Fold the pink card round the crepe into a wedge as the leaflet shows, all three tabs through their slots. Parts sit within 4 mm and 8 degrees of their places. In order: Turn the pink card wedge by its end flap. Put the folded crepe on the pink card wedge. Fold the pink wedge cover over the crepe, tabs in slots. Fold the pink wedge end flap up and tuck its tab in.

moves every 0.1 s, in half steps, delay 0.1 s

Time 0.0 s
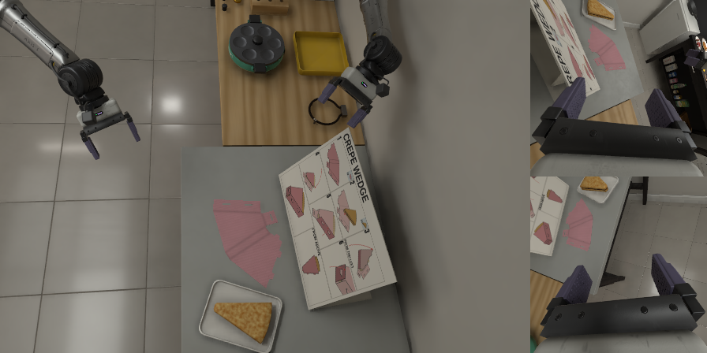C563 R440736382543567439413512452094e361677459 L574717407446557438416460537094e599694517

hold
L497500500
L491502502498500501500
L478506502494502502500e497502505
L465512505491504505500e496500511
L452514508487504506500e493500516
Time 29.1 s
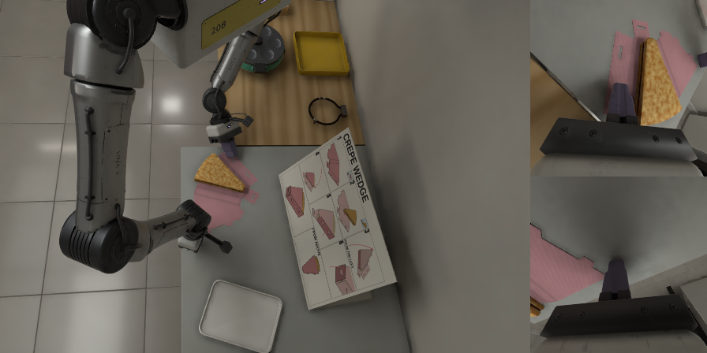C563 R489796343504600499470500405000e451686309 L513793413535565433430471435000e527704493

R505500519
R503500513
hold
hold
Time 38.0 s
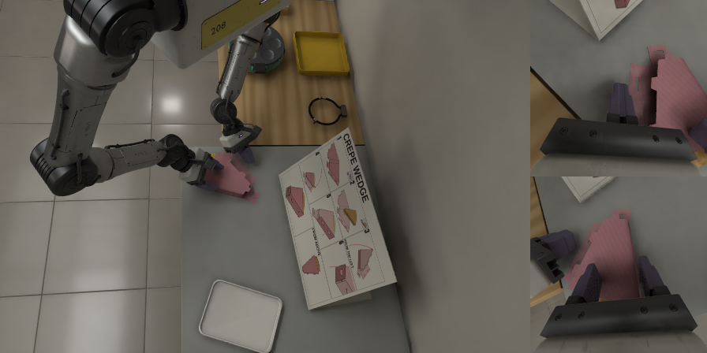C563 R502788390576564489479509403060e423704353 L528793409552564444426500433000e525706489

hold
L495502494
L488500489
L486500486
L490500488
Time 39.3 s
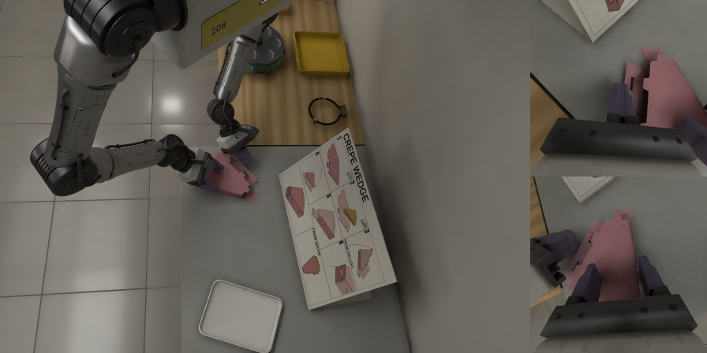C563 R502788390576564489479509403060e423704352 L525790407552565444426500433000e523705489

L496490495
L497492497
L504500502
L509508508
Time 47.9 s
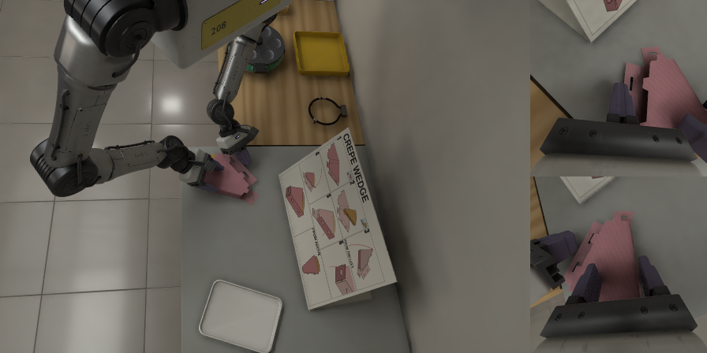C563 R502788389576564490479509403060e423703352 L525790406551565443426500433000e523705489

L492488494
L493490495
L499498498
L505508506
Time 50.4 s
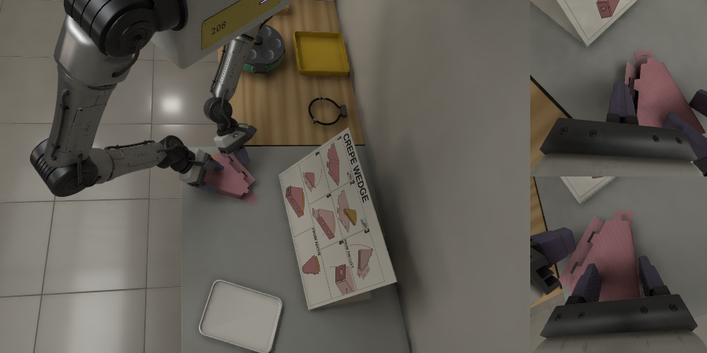C563 R502788389576564490479509403060e423703352 L522787404551565443426500433000e521705489

L482494484
L483496485
L483500485
L487502487
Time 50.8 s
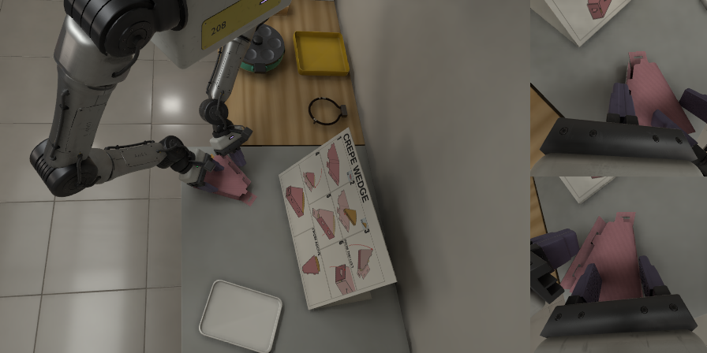C563 R502788389576564489479509403060e423703352 L519785401551564443426500433000e519705487

L491502492
L493500495
L493500495
hold
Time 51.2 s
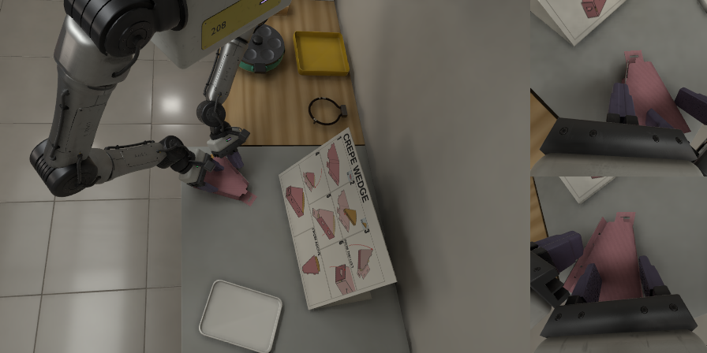C563 R502788389576564489479509403060e423703352 L518786400551564443426500433000e518705486

hold
L504500505
L510500510
L510500510
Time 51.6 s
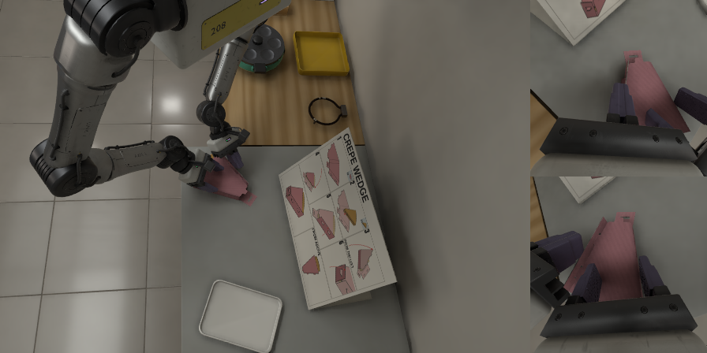C563 R502788389576564489479509403060e423703352 L519785401551564443425500433000e518705487

L507500505
hold
hold
R497494490498500501460
R498482481497496500460
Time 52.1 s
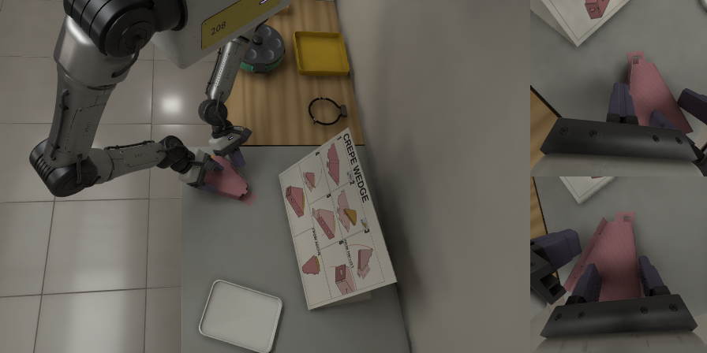C563 R502788389576564489479509403060e422703351 L519785401551564443425500433000e519705488

R501478473496488501460
R505482468494480499460
R510484461493472501460
R513482456493466501463 L500500500
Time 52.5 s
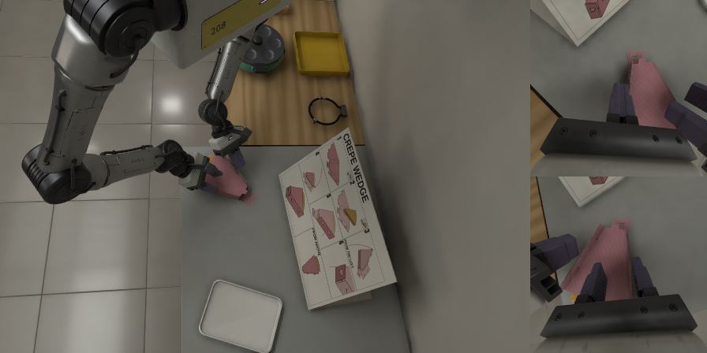C563 R502784383577564495488506401033e421700343 L519785401551564443425500433000e519705488

R520484458493462501500
R523488465492462499500 L500498500
R531492478496462498500 L501486502
R534496485500462497500 L501474502
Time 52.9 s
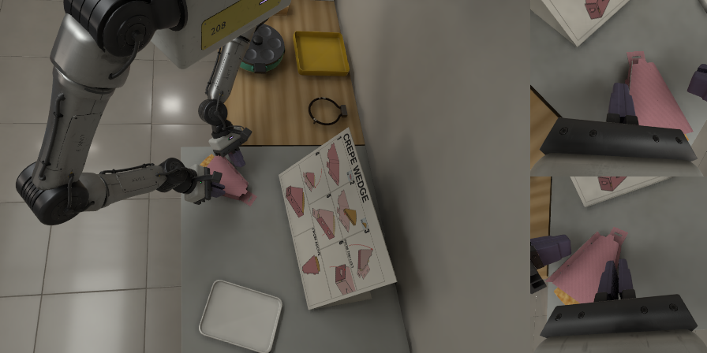C563 R507781375576564511515500401000e425696331 L519785401551564443425500433000e519705488

R542498492502462496500 L496468498500504500500
R546500499503462497500 L487472490500508500500
R551502502503462497500 L473484483500510500500
R551504502503462497500 L464496475499512498500
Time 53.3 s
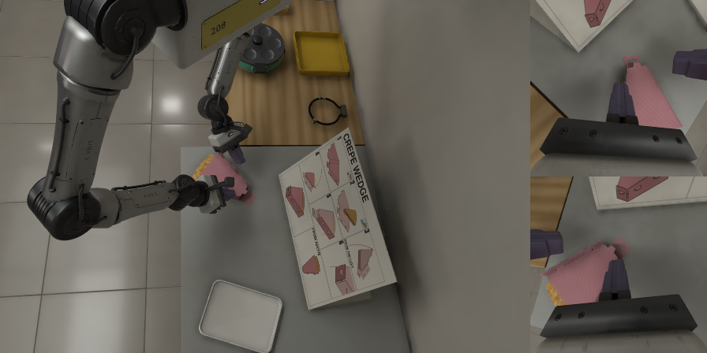C563 R515780374571562533541501409000e434696326 L518779400549565441423500436000e518703491

R548506502502462496500e526520523 L459504472500514500500
R547504503502462496500e530522524 L459506472500516500500
R549504504503464497500e544518516 L463508473500516500500
R550504501502464499500e558514507 L468510477500514500500
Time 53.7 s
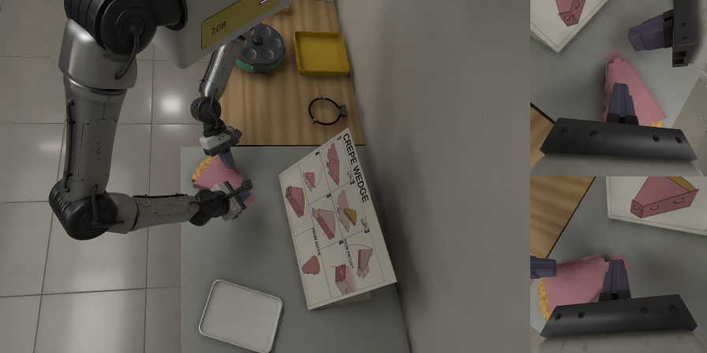C563 R525781375561560552564501423000e441700329 L509780395543564437417500444000e516705486

R547504501502462496500e565512504 L479512484
R541506503502464496500e565510504 L489518493
R534510503502470499500 L496522498
R527516501502478499500 L499520498
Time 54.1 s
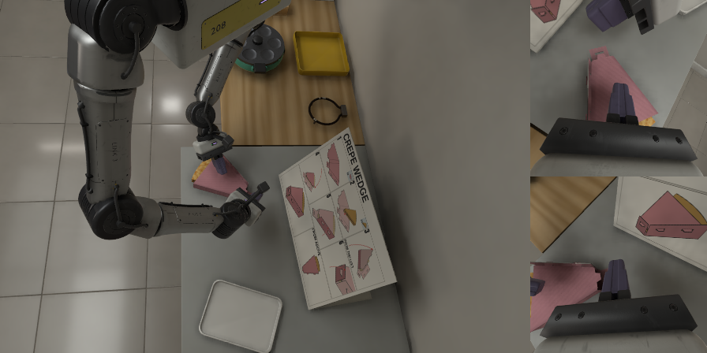C563 R535782375547558567581500442000e454702331 L506783392540564435415500448000e516706482

R514530499 L500520500
R506540501500496500500 L498518501
R501538502 L498512501
R501528502
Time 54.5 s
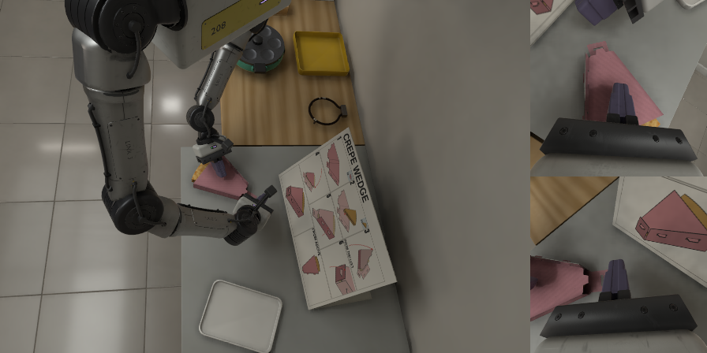C563 R537789375542557571586500448000e461705336 L505787392540564435415500448000e516707479

R500522500
R498518501
hold
hold
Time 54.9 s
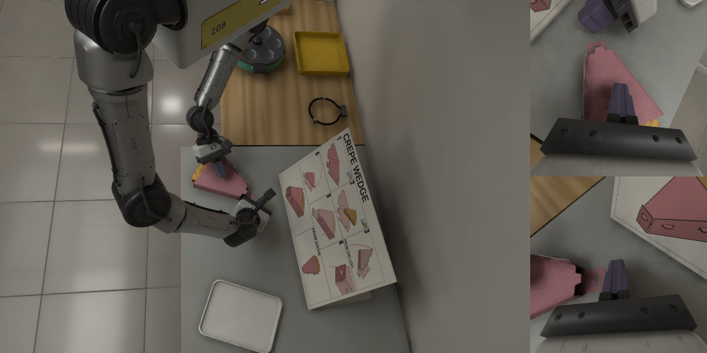C563 R537793375542557571586500448000e463706339 L505787392540564435415500448000e516707479

hold
R491502502 L501504502
R482500507 L501506502
R478500508
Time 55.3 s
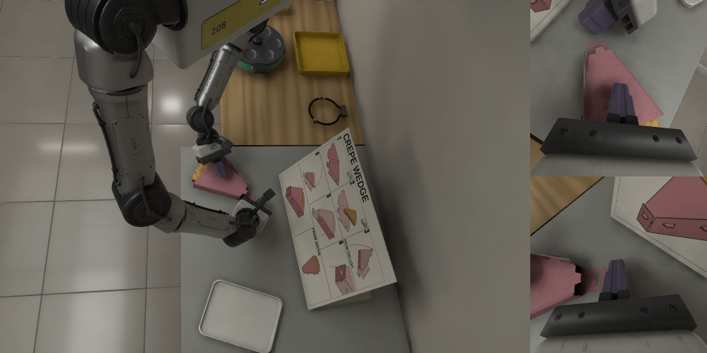C563 R536793375543557570586500448000e461706339 L506787392540564434415500448000e516707479

R482500507
R491500505
R494500505
R495500504 L501506502
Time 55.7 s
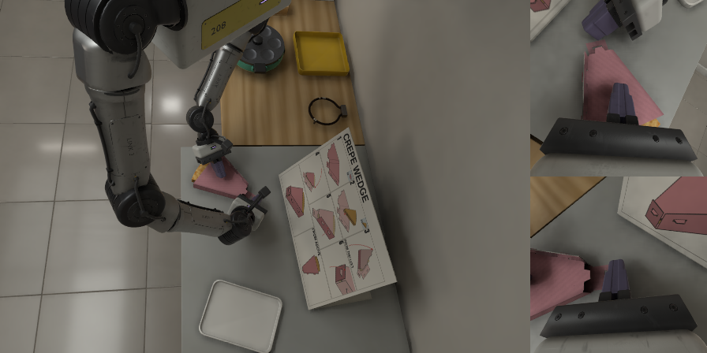C563 R534793376542557570586500448000e459706338 L505787392540564434415500448000e516707479

hold
R497496503
R497492503
R495490504
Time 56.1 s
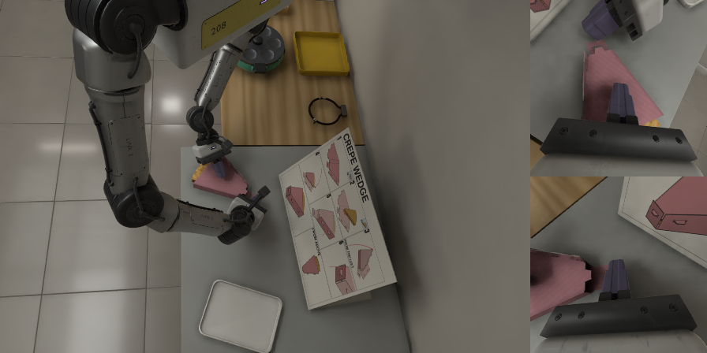C563 R534792376543557570585500448000e458706338 L505787392540564434415500448000e516707479

R495488504
R494488505
R494488505
R494490505
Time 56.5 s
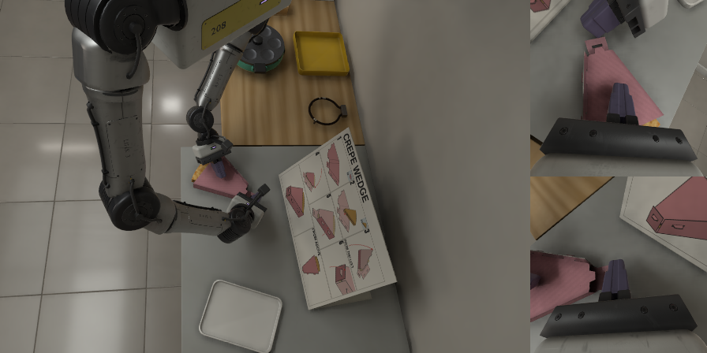C563 R533789377543557570585500448000e456705336 L505787392540564434415500448000e516707479

R494492505
R500500500
R506508498
R509516495
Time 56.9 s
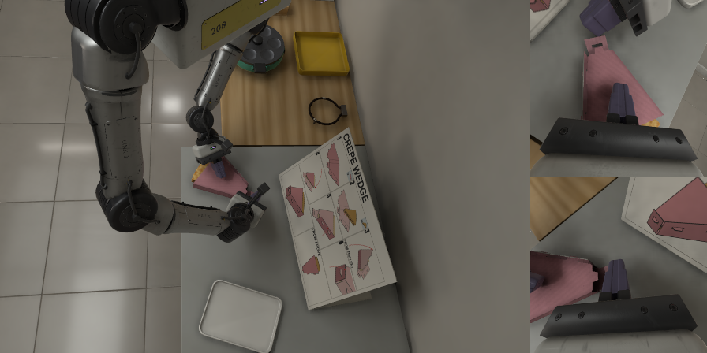C563 R533789377542557570586500448000e457705336 L505787392540564434415500448000e516707479

R509518495
R506512498
R502506499
hold
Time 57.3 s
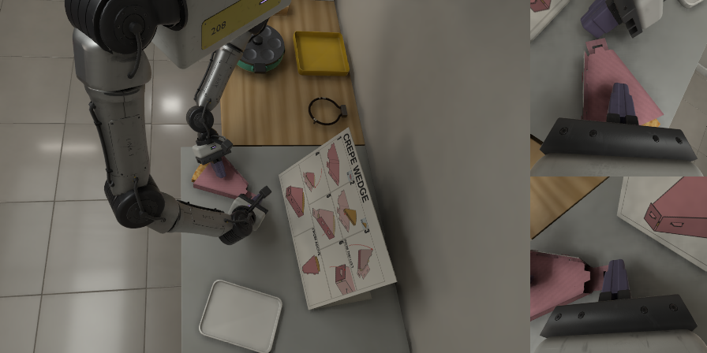C563 R534792376542557570586500448000e459706338 L505787392540564434415500448000e516707479

hold
R497502503
R495504504
R494502505
R497500503
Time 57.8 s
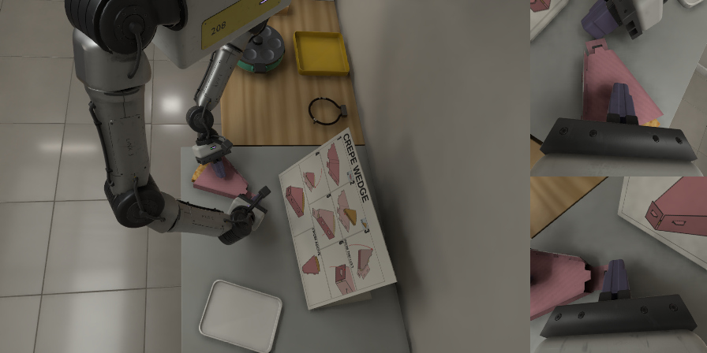C563 R534792376542557570586500448000e459706338 L505787392540564434415500448000e516707479

R497498503
R495494504
R495490504
R494490505
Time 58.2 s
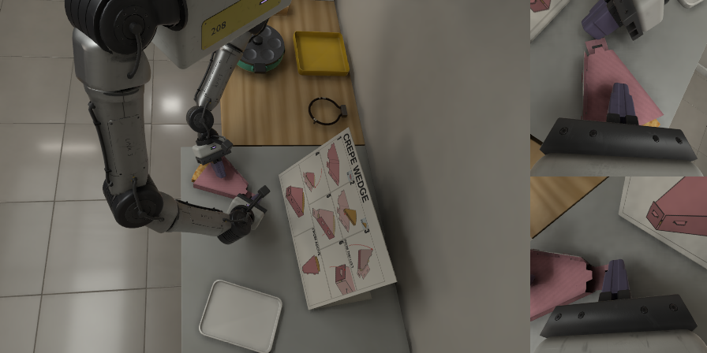C563 R533791377543557570585500448000e458705337 L505787392540564434415500448000e516707479

R492488506
R489486506
R489486506
R488488507
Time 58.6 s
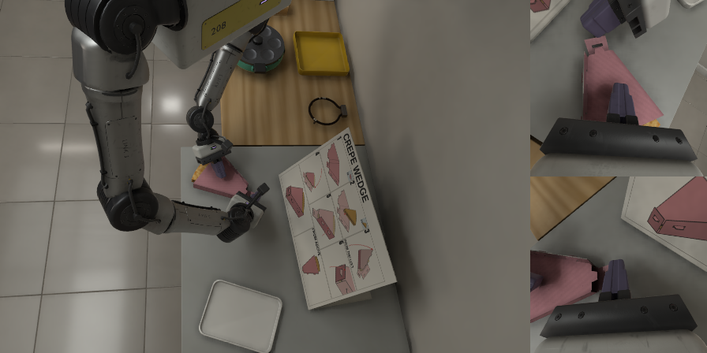C563 R532789377543557570585500448000e455704335 L505787392540564434415500448000e516707479

R485488510
R483490511
R482492512
R479496512
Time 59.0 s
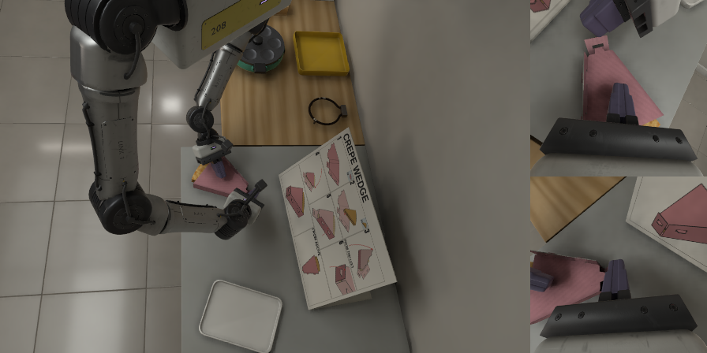C563 R530786379543557570585500448000e452703333 L505787392540564434415500448000e516707479

R480498511
R484500508
R488500507
R491500508
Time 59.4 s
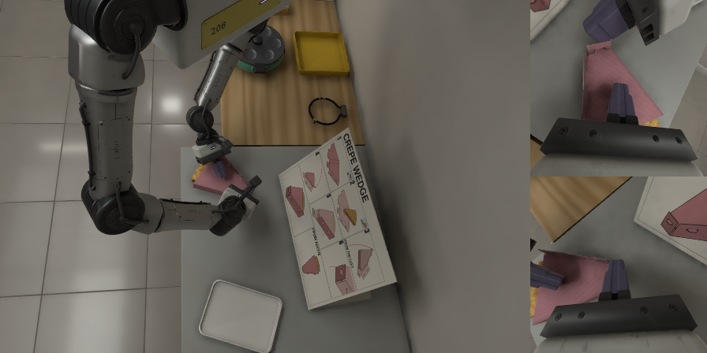C563 R526786381542557570585500448000e449703333 L505787392540564434415500448000e516707479

R494500505
hold
hold
R500500500
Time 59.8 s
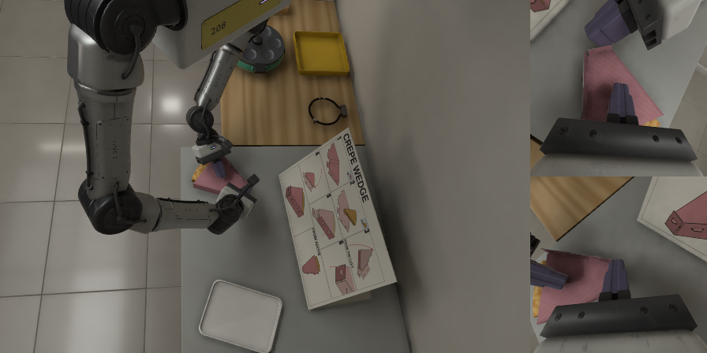C563 R525786381542557570586500448000e448703333 L505787392540564434415500448000e516707479

R507500497
R514498491
R512498493
hold
R500500500
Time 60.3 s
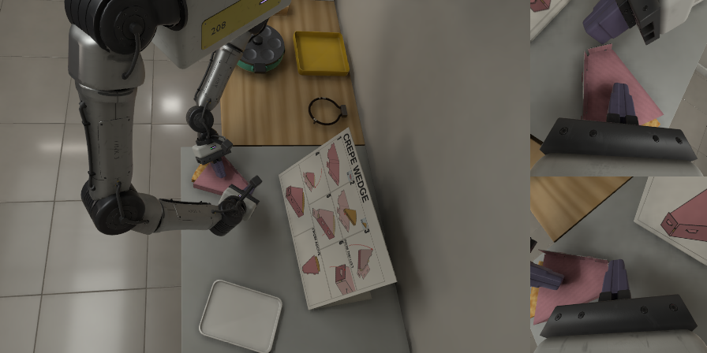C563 R527785380542557570586500448000e450703333 L505787392540564434415500448000e516707479

hold
R502496499 L501504502
R502484493 L501492502
R500466482500500500540 L503476503502500499540
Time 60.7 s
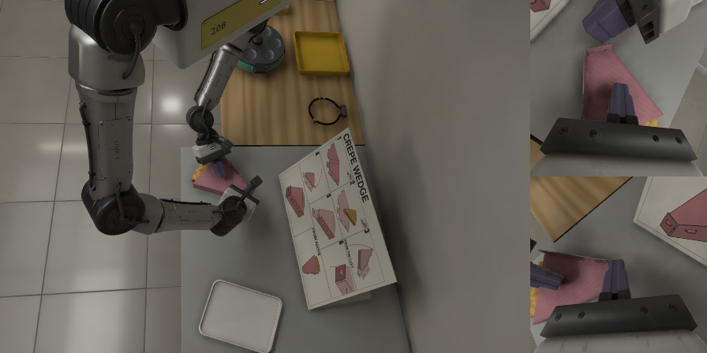C563 R527785380542557570586500448000e450702332 L505787392540564434415500448000e516707480

R493446462500500500540 L503458510500500500540
R480436447500500500540 L505450525500500500540
R471438439500500500540 L509450546500500500540
R466448440500500500540 L515454565500500500540
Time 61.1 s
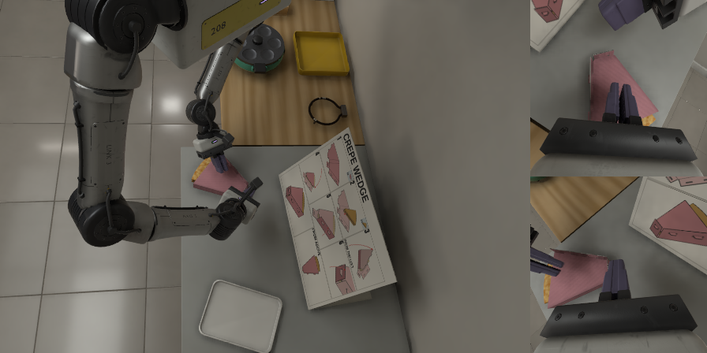C563 R525774372543557570585500448005e443695321 L506778395540565435415500448014e516703490

R472464453502500499540 L514460568500500500540
R480478470502500499540 L511464558499500498540
R491490486501500502540 L509474539499500498540
R498496494500500500540 L506484526500500500540
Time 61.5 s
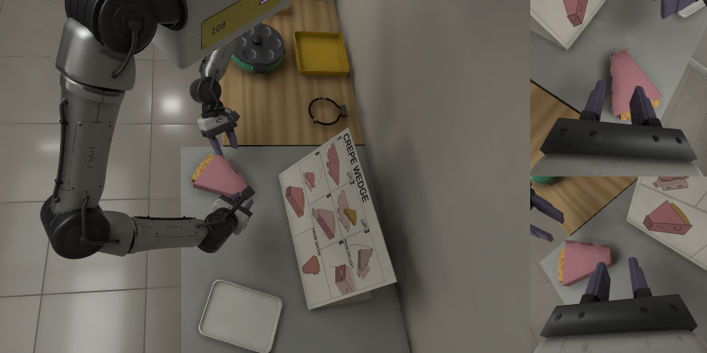C563 R520767363543557570585500448041e437690316 L509770408540564435414500448050e519698503

R500500500500500500540 L504494512500500500540
R498500501500500500540 L501498504
hold
hold
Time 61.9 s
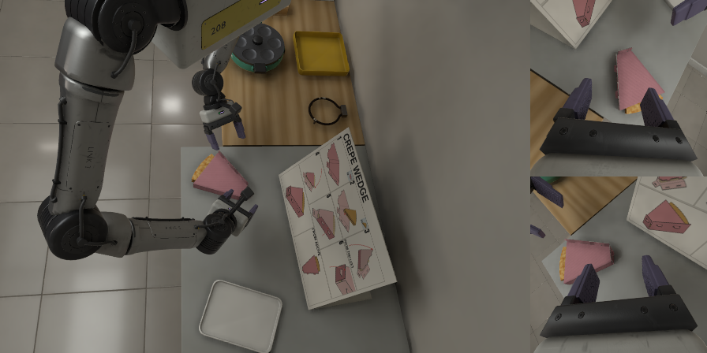C563 R520766363543557570585500448077e437690316 L509769410539565435414500448086e520697504

R500502500
hold
hold
hold
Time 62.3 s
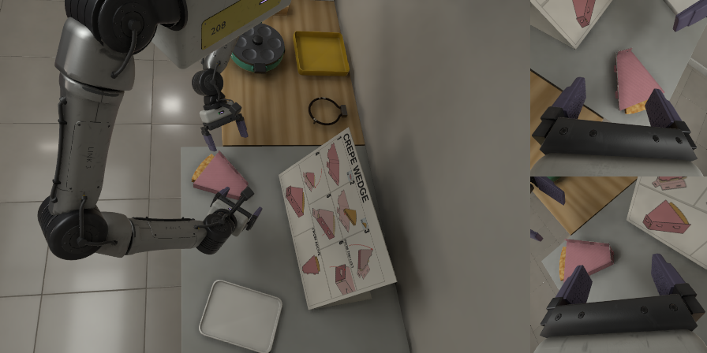C563 R520767363543557570585500448094e437690316 L509769410539565435414500448094e520697504

hold
hold
hold
hold
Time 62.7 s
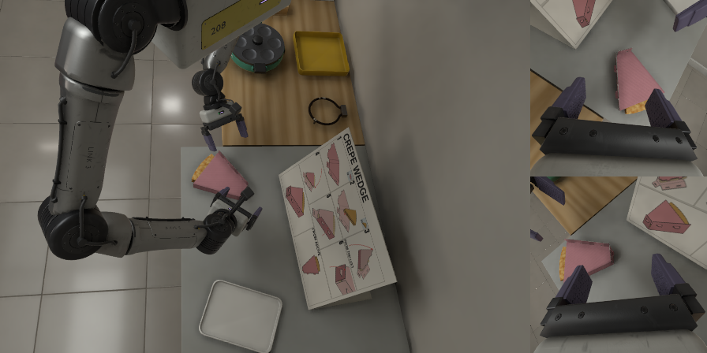C563 R520767363543557570585500448094e437690316 L509769410539565435414500448094e520697504

hold
hold
hold
hold
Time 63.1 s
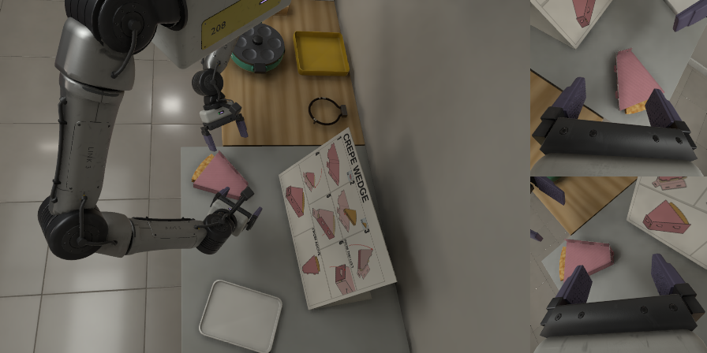C563 R520767363543557570585500448094e437690316 L509769410539565435414500448094e520697504

done
